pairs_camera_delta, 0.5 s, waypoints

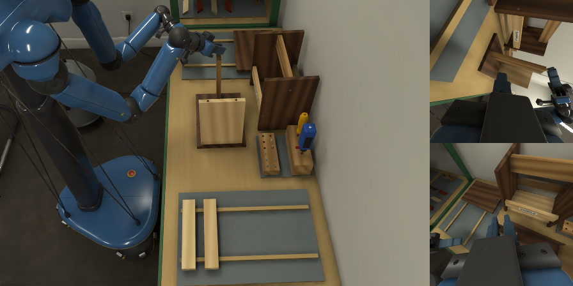R 20 -363 1489, 63 -2 78, 60 65 -47, 14. L -103 -408 1708, 61 78 -15, 22 -34 -91, 0. Base. Camera 1278, 0 -59 -80

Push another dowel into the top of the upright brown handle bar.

R: position x=+8 y=+0 z=-9 rotation rx=-2.3 ry=-1.5 rz=+0.7 grip=+3 | L: position x=+3 y=+0 z=+1 rotation rx=-0.1 ry=-0.2 rz=+0.1 | base forward=-1 left=+0 turn_left=+0.0
